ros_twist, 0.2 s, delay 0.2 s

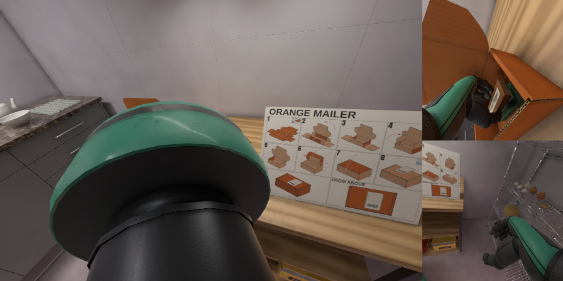R 442 -241 941, -5 36 -93, 92 37 9, 45, tips 15 17 124, 21 77 126, 4 77 125, -12 77 122, -27 80 109. L -123 706 836, -41 38 -83, -61 -79 -5, 38, tips 15 -21 124, 21 -76 125, 3 -73 126, -12 -68 122, -27 -71 110. Base. Head 76 36. Camera 81 85 1298, 11 78 -61, 96 -24 -13

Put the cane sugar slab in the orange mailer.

right_twist: {linear: {x: 0.000, y: 0.000, z: 0.000}, angular: {x: 0.00, y: 0.00, z: 0.00}}
right_gripper: {position: 0.045}
right_thumb: {thumb_x: 0.000, thumb_y: 0.000, thumb_z: 0.000}
right_index: {index_x: 0.000, index_y: 0.000, index_z: 0.000}
right_middle: {middle_x: 0.000, middle_y: 0.000, middle_z: 0.000}
right_ring: {ring_x: 0.000, ring_y: 0.000, ring_z: 0.000}
right_little: {little_x: 0.000, little_y: 0.000, little_z: 0.000}
left_twist: {linear: {x: 0.002, y: -0.003, z: -0.019}, angular: {x: 0.00, y: 0.00, z: 0.00}}
left_gripper: {position: 0.023}
left_thumb: {thumb_x: -0.004, thumb_y: 0.005, thumb_z: 0.000}
left_index: {index_x: 0.000, index_y: 0.000, index_z: 0.000}
left_middle: {middle_x: 0.003, middle_y: 0.001, middle_z: -0.005}
left_ring: {ring_x: 0.000, ring_y: 0.000, ring_z: 0.000}
left_little: {little_x: 0.000, little_y: 0.000, little_z: 0.000}
cmd_vel: {linear: {x: 0.000, y: 0.000}, angular: {z: 0.00}}
head: {pan: 0.00, tilt: 0.00}
